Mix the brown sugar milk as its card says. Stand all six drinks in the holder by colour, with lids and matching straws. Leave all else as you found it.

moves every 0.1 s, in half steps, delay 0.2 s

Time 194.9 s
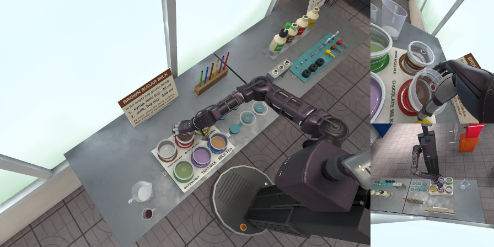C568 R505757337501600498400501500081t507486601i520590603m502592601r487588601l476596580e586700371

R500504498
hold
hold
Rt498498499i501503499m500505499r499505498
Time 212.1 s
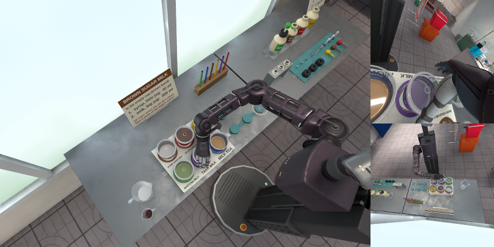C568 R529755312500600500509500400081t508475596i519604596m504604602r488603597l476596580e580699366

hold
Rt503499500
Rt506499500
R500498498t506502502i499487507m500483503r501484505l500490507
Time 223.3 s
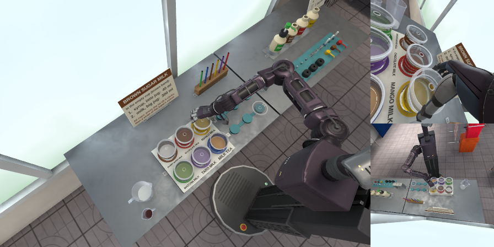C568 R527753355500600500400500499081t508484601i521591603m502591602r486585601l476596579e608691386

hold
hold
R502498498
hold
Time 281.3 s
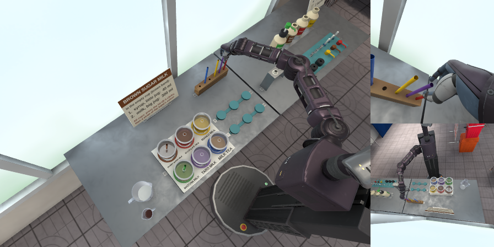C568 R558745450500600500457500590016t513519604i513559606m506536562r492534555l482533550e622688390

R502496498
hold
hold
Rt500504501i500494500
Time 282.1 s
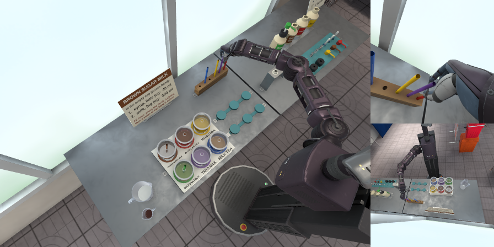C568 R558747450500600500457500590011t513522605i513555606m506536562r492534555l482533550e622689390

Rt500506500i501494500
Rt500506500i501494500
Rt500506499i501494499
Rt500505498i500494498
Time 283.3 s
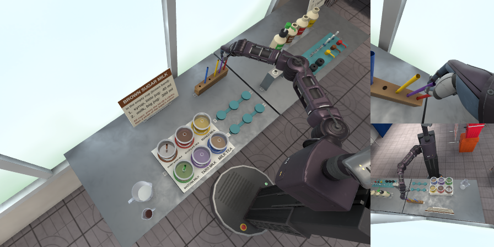C568 R558747450500600500457500590000t513530604i514546605m506537558r492533552l482533547e622689390

R499442496
R502412498
R501400496r500501499l500501499e511454504
R510406488
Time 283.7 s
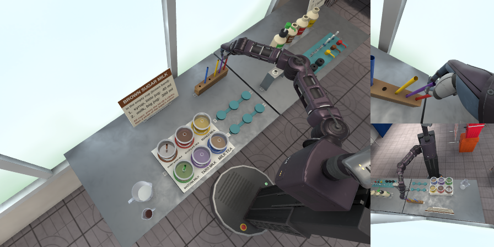C568 R558742450500600500457500590000t513530604i514546605m506537556r492533551l482533546e623687390

R520416472
R528432449500496500500
R526450418500490500500
R512466396500482500500
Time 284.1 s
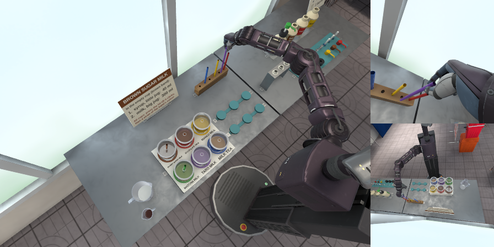C568 R560724448500600501457500590000t513530604i514546605m506537556r492534550l482534545e628679391

R490474384498476500500
R472478383498472500500e518490499
R466480384498472498500e506488499
R466482384498470498500e496486499
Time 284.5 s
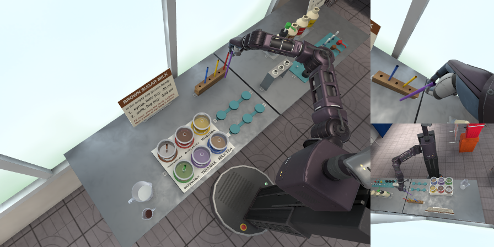C568 R562716430500600501448499585000t513530604i514546605m506537556r492534550l482534545e640676391

R465482382498470498500
R463480383500470500500e482482499
R463478383500470500500e475470498
R466480384498472500500e471460495
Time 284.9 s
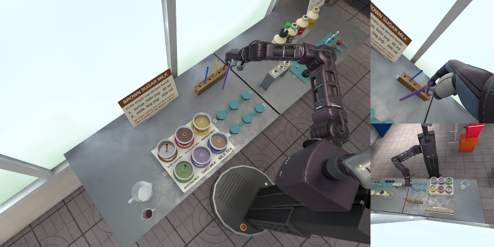C568 R556712408500600501432500573000t513530604i514546605m506537556r492534550l482534545e640674391

R466480384498472500500e464454492
R468480386498472500500e458454489
R468478386500470500500e451462488
R468480386500470498500e445470487
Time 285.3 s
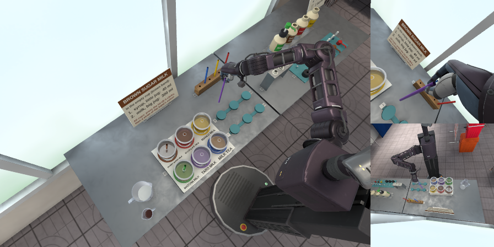C568 R549708385500600501419499559000t513530604i514546605m506537556r492534550l482534545e633666390

R466478386498470500500e442460480
R466478386498472500500e441452474
R466478386500472500500e436458471
R468482386500472500500e432470469
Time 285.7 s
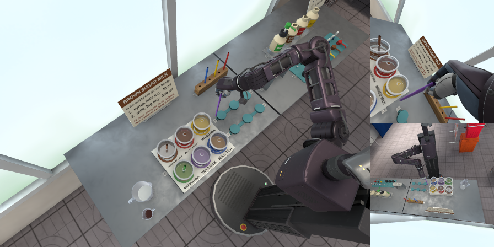C568 R542704362500600501409500541000t513530604i514546605m506537556r492534550l482534545e622658387

R468484386498470500500e431476465
R469494390498472500500
R471504393500472500500
R475520401500474500500
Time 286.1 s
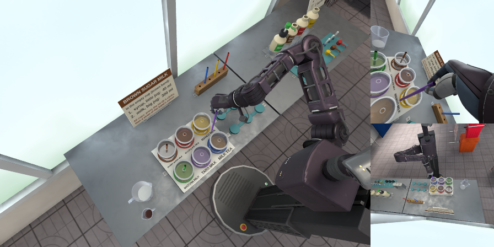C568 R535700339500600501402500522000t513530604i514546605m506537556r492534550l482534545e608651380

R480530406498474500500t501505499r500501499l500501500
R485530427498480500500
R493516461
hold
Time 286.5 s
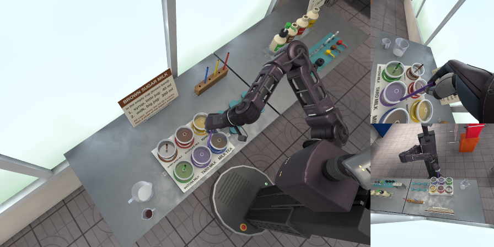C568 R530703319500600500400500503000t513530604i514546605m506537556r492534550l482534545e594651373

hold
hold
hold
hold
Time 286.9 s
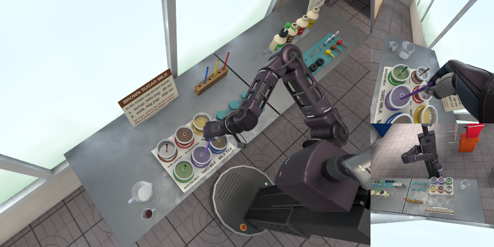C568 R529705315500600500400500499000t513530604i514546605m506537556r492535549l482534545e591652371

R500502498
R500502498
hold
hold
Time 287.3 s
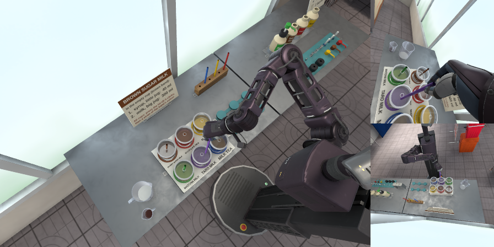C568 R529705315500600500400500499000t513530604i514546605m506537556r492535549l482534545e591652371

R483506493e488498490
R470512491
R474516490
R489518494
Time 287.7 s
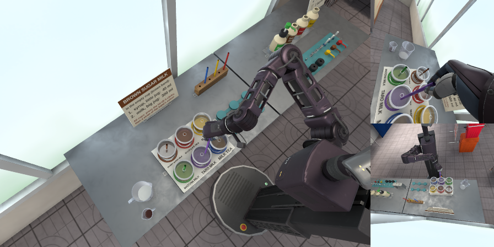C568 R528706315500600500400500499000t513530604i514546605m506537556r492535549l482534545e590652370

R499518496
R504518497
R504512497
hold
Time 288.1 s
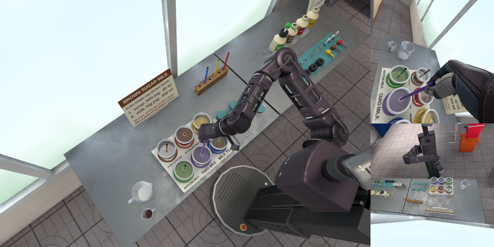C568 R525709314500600500400500499000t513530604i514546605m506537556r492535549l482534545e587654369

hold
hold
R501522496
R503548495502500502500t502506498
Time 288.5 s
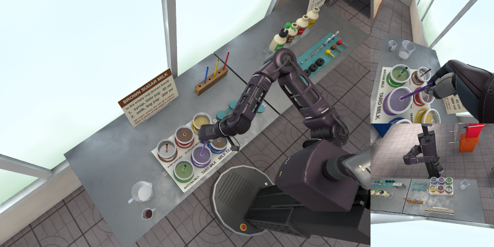C568 R525711314500600500400500499000t513530604i514546605m506537556r492535549l482534545e587655369

R503572493
R505582493502500502500e482548503
R505586495502500502500e482556501
R505586495503500504500e484558501
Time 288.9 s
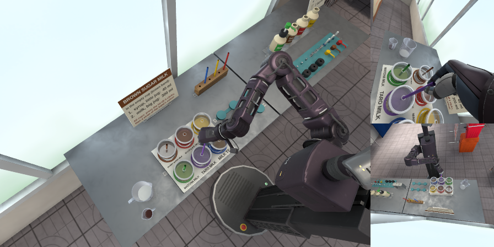C568 R525719313499600501400499499000t514530604i514546605m506537556r492535549l482534545e585660370

R503582495e486558498
R503572495e487552494
R501558496502500502500
R501544496
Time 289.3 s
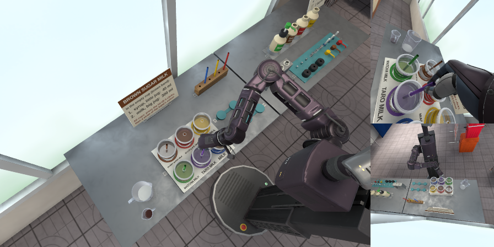C568 R526736313498600502400498499000t514530604i514546605m506537556r492535549l482534545e581672369

R502524498
R502508498
hold
hold
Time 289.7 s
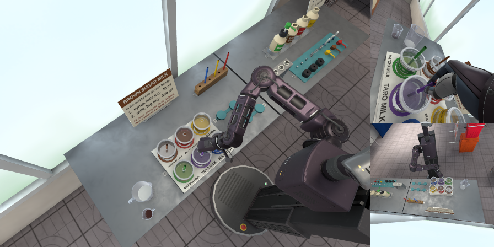C568 R526746313497600503400497499000t514530604i514546605m506537556r492535549l482534545e580679369

Rt500502499i500497499
Rt499500500i500499500
Rt500498500i500502500
Rt500496500i500504500
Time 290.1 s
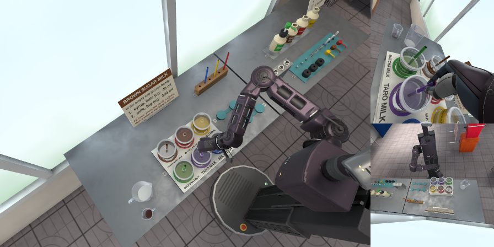C568 R526746313497600503400497499000t514529604i514546605m506537556r492535549l482534545e580679369

Rt500490500i499512499m500500502r500500501l500500501
Rm500500504l500498502
Rt499495500i499508500r500500502l500499503
Rm500500504l500500502
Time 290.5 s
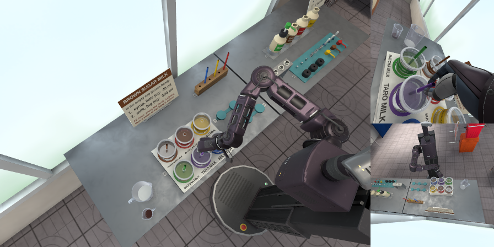C568 R526746313497600503400497499006t514525604i514551605m506536556r492535549l482534545e580679369

Rr500500502l500500501
Rl500500501
R503484504500502500500r500500502l500500501
R504456513500504500500l500500501
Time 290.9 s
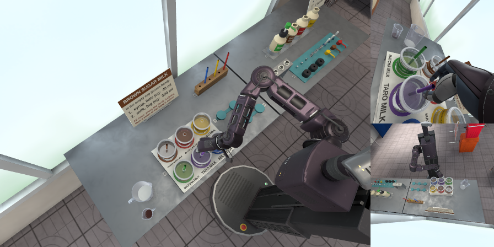C568 R526746313497600503400497499015t513520604i513559605m506536561r492535551l482534548e580679369

R513448540500510500500r500500502l501500501
R522466577500518500500r500499502l501499502e557470545
R530490604498524500500r500499502l501500501e577484558
R532498614498526500500l500500501e583492555
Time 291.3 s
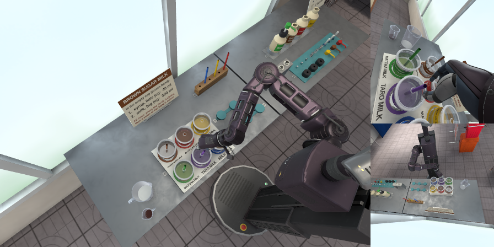C568 R527740316497600503400497502015t513520604i513559605m506536562r492535553l482533549e583674371

R532500616500526500500e586498550
R530498615500526500500e587498544
R532498612500526498500e581498533
R532496612500528498500e575498525
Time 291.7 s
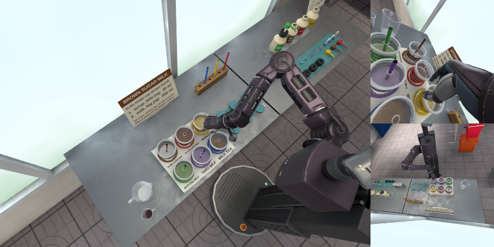C568 R533738339497600502402497519015t513520604i513559605m506536562r492534555l482533550e599672382

R532498612502528498500e579500525
R530498613502526500500e572500518
R530498613500526500500e569502514
R530496613500526500500e561504510
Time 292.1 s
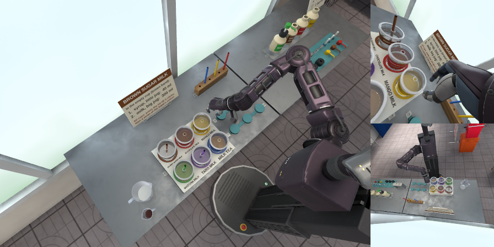C568 R540738362498600502407498538015t513520604i513559605m506536562r492534555l482533550e616672389

R532498612500526500500e556502507
R532498612500526500500
R530498613500528500500
R530498613500528500500
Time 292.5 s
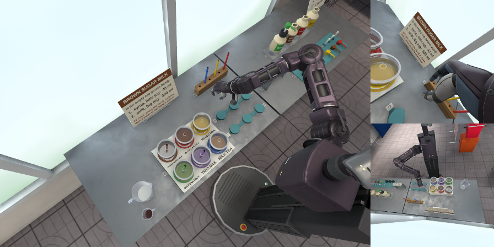C568 R546738386499600501416498554015t513520604i513559605m506536562r492534555l482533550e628673391

R530498613500526498500
R532496612500526498500e512500500
R532496612502526500500e504496499
R530496613502526500500
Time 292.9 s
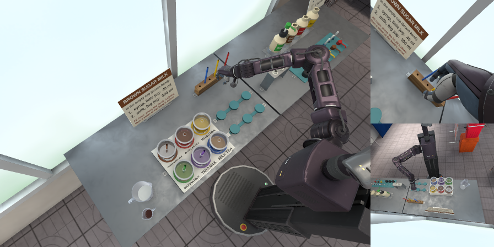C568 R552738409499600501427499568015t513520604i513559605m506536562r492534555l482533550e635674391

R530498613502526500500
R530496615500528500500
R532498614500528500500
R530498613500526500500
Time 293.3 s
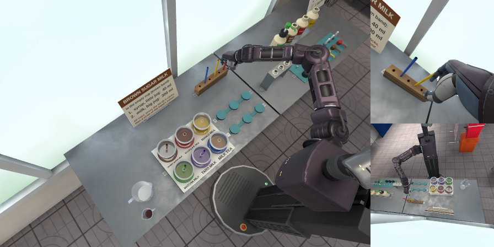C568 R559737432500600500441499580015t513520604i513559605m506536562r492534555l482533550e634674391

R523498587502520500500
R512498545502512500500
hold
hold
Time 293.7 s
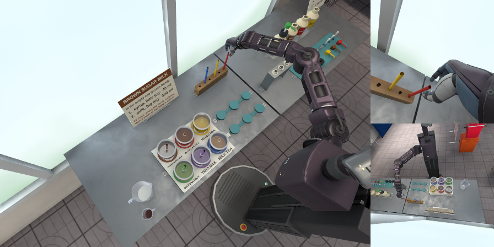C568 R565737454500600500455500590015t513520604i513559605m506536562r492534555l482533550e626678391

hold
hold
hold
R502518500
